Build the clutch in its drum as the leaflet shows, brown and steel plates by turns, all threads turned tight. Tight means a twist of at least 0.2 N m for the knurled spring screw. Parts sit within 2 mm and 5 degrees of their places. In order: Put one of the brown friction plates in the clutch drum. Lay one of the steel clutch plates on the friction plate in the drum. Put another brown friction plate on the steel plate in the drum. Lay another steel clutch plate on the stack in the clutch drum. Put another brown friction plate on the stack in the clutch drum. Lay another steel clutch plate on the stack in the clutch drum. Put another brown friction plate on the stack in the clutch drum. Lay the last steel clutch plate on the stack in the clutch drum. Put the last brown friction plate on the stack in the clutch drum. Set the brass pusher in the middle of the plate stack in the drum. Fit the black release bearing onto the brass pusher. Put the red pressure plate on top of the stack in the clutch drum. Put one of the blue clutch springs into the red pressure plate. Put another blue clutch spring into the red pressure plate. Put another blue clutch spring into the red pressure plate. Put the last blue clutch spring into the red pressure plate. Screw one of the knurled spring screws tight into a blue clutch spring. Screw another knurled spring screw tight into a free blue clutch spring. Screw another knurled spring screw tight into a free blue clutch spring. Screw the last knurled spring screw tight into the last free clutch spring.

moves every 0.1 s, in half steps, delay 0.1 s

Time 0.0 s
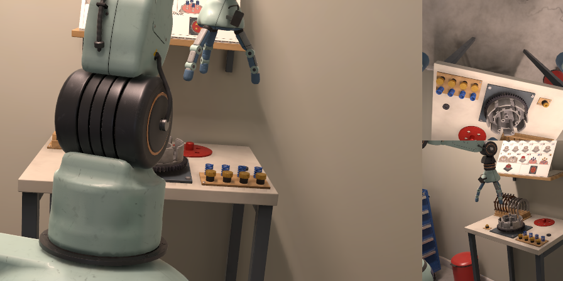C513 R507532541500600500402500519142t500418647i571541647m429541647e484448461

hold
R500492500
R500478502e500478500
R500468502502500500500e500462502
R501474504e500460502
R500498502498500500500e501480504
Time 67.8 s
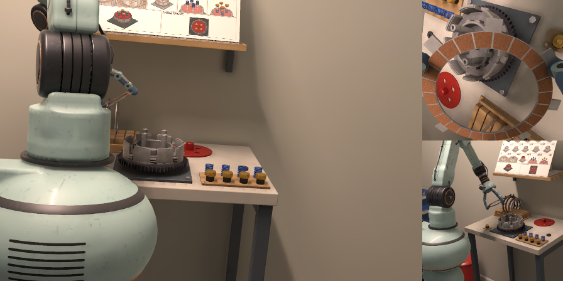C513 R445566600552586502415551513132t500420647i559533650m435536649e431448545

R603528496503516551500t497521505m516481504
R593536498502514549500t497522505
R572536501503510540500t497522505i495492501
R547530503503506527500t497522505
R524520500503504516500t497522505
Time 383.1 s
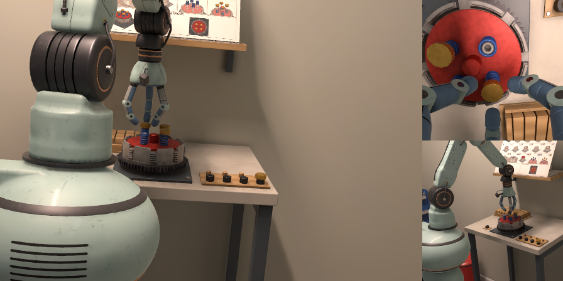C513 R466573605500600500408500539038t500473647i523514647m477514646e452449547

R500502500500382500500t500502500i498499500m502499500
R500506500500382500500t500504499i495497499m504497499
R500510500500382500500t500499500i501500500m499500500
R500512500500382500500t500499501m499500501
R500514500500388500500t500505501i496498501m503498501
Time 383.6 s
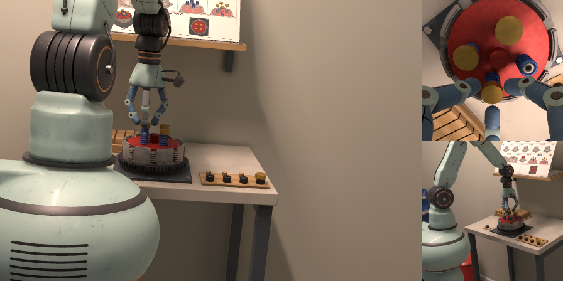C513 R466575605500600500424500436032t500476646i520512646m479512646e452449548

R500508500500430500500t500503500i499500500m501500500
R500502500t500505498i493496498m507497498
Rt500506500i496497500m504498500
R500500500500504500500t500504501i497498501
R500500500500512500500t500499500i501500500m499500500
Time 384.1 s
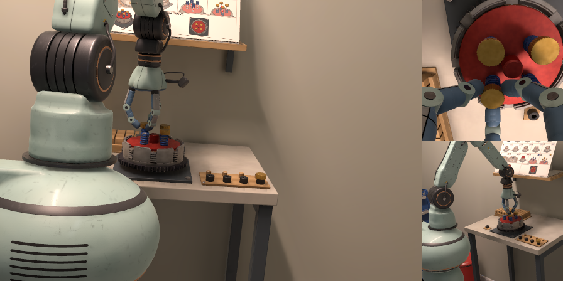C513 R466576605500600500456500410023t500481647i517510646m483510646e452450549

R499502498500526500500t500503497i495497497m505497497
R499502498500562500500t500508496i489494494m510494495
R500500500500600500500t500510495i487493493m512493494
R500500500500616500500i488494494
R500500500500618500500
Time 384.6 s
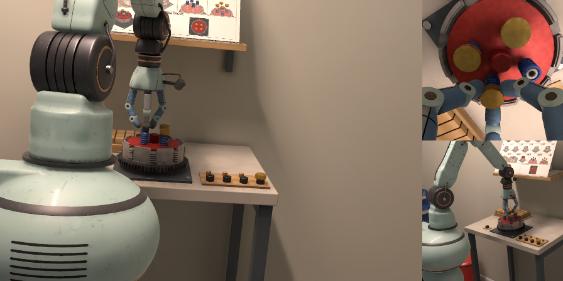C513 R466576605500600500421500438021t500481646i516508646m485509645e452450549

R500500500500618500500
R500500500500618500500
R500498500500620500500
R500500500500620500500
R500500500500620500500
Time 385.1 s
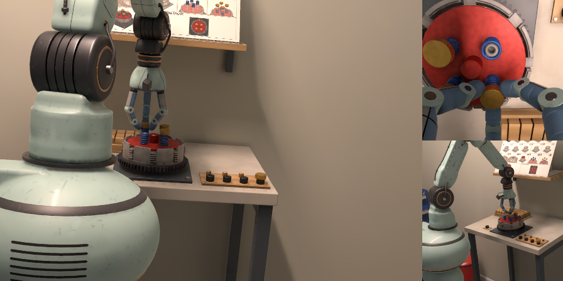C513 R466576605500600500415500552020t500482646i516508646m485510645e452450549

R499498498500618500500
R501500497500620500500
R500500500500618500500
R499500498500618500500
R499500498502616499500i488495494m510492494
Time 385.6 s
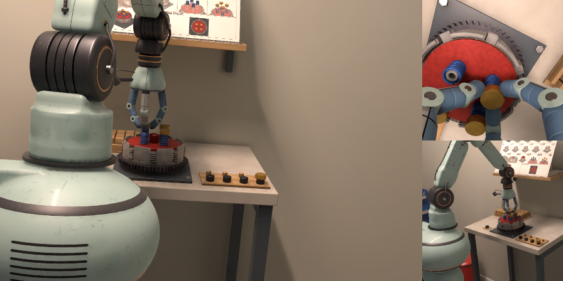C513 R466577606500600500509500600020t500482645i516509646m485510645e452450549

R499500498502618499500
R499500498500620500500
R500500500500618500500
R500500500500620500500
R499498498500620500500
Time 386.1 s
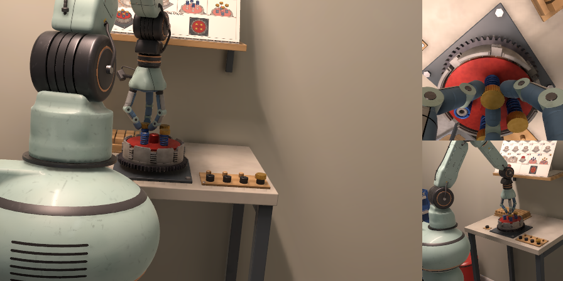C513 R466577606501600500593499537020t500482645i515509646m484509645e452450549

R499500498500618500500
R499500498500618500500
R499498498502620499500
R499500498502618499500
R499500498500618500500
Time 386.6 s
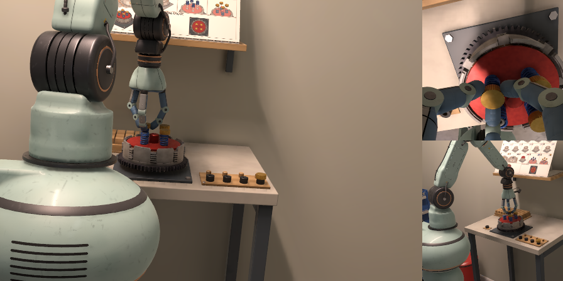C513 R466577605501600500574499433020t500482645i516509646m485509645e452450549

R500500500500618500500
R500500500500608500500
R500498500500570500500
R500500500500526500500
Rt500507497i490496495m508494496
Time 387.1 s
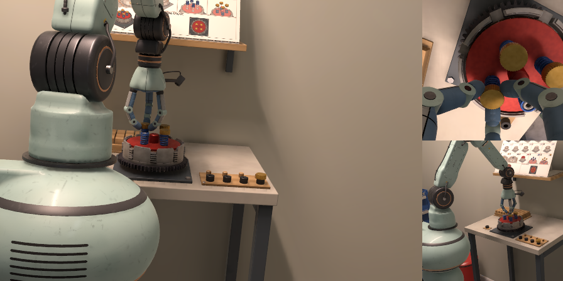C513 R466577605500600499498499400020t500482645i515509645m485509645e452450549

Rt500505498i492497496m506495497
R500498500t500504499i494498498m504496498
R500492500500492500500t500502499i498499499m502499499
R500488500500478500500t500499500i501500500m500501500
R500484500500440500500t500497500i503501500m498502500
R500484500500402500500t500496500i504502500m496502500
